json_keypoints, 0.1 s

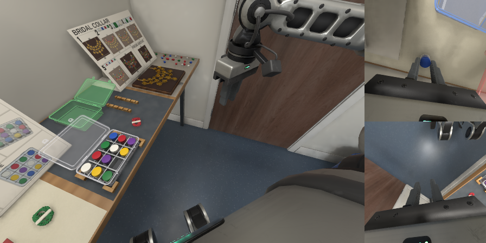R 351 -279 173, 0 0 -100, -21 98 0, 26. L 248 683 36, 0 0 -100, -80 60 0, 26. Base. Head -23 49. Camera 112 -31 430, 61 -26 -75, -39 -92 0
{"right": {"points": [350.7, -279.8, 293.4, 355.3, -301.9, 173.3, 345.8, -257.0, 173.5]}, "left": {"points": [248.1, 682.4, 156.5, 229.7, 696.4, 36.5, 267.0, 668.7, 36.5]}, "base": [0.0, 0.0, 0.000], "head": [-0.404, 0.849]}

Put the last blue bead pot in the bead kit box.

{"left": {"points": [247.9, 682.3, 161.9, 231.7, 695.0, 41.9, 264.9, 670.2, 41.9]}}
